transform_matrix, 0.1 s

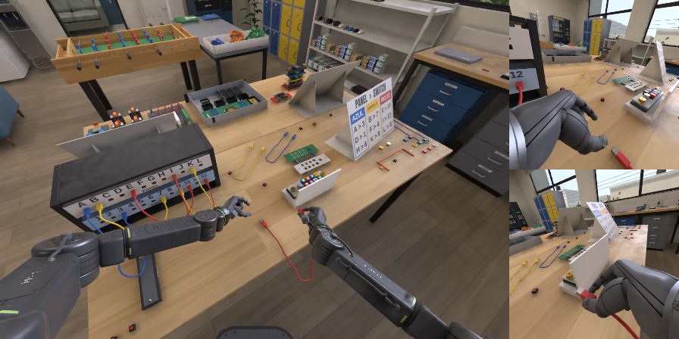R 501 -174 97, 57 49 -67, 65 -76 0, 4, tips 14 28 104, 13 51 105, 6 37 52, -9 36 47, -18 35 43. L 521 24 89, 13 -73 -67, -99 -17 -1, 17, tips 12 -18 104, 13 -60 105, 6 -36 62, -8 -33 55, -18 -33 50. Base. Head 0 48. Camera 132 0 742, 67 0 -75, 0 -100 0
right matrix: 0.509 0.649 0.565 0.501 0.431 -0.761 0.485 -0.174 0.745 -0.003 -0.667 0.097; gripper: 0.004; thumb: 0.014 0.028 0.104; index: 0.013 0.051 0.105; middle: 0.006 0.037 0.052; ring: -0.009 0.036 0.047; little: -0.018 0.035 0.043
left matrix: 0.106 -0.986 0.130 0.521 -0.662 -0.168 -0.731 0.024 0.742 -0.009 -0.670 0.089; gripper: 0.017; thumb: 0.012 -0.018 0.104; index: 0.013 -0.060 0.105; middle: 0.006 -0.036 0.062; ring: -0.008 -0.033 0.055; little: -0.018 -0.033 0.050
base: 0.000 0.000 0.000
head: -0.001 0.839

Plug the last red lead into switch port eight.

right matrix: 0.509 0.649 0.565 0.501 0.431 -0.760 0.486 -0.174 0.745 -0.004 -0.667 0.097; gripper: 0.000; thumb: 0.015 0.039 0.101; index: 0.015 0.040 0.101
left matrix: -0.092 -0.991 -0.095 0.523 -0.692 0.132 -0.709 0.023 0.716 0.000 -0.698 0.094; middle: 0.006 -0.037 0.062; little: -0.017 -0.033 0.050
